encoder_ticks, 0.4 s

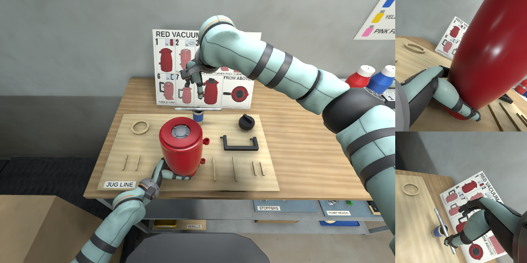R joints 77 30 -52 92 81 -97 75, 544 8 1072, -1 0 -100, 91 41 -1, 62, tips 13 2 105, 20 76 106, 5 77 105. L joints -10 18 -28 115 32 -18 68, 379 46 890, 29 -93 -24, -95 -30 0, 81, tips 12 7 104, 18 -92 102, 4 -86 106. Torso joints 296. Base. Head 0 48. Camera 108 1 1418, 61 0 -79, 0 -100 0
2926,2393,1456,3089,2973,941,2902,62,13,2,105,20,76,106,5,77,105,1938,2256,1728,3360,2411,1840,2822,81,12,7,104,18,-92,102,4,-86,106,296,0,0,2048,2048,2594

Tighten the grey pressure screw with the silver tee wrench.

2892,2338,1399,3004,2839,942,3069,62,13,2,105,20,76,106,5,77,105,1937,2255,1728,3362,2412,1835,2824,69,12,-16,107,20,-82,105,3,-66,105,296,0,0,2048,2049,2594
